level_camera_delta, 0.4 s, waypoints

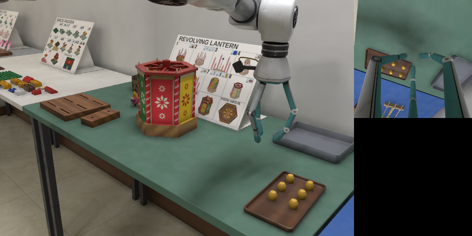R 226 348 781, 0 100 0, 76 0 65, 39, tips 0 -26 200, 22 13 200, -22 13 200. Base. Camera 448, 0 36 93, 100 -1 0

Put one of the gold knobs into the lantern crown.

R557553435499510500499i500500500m500500500 B500500500
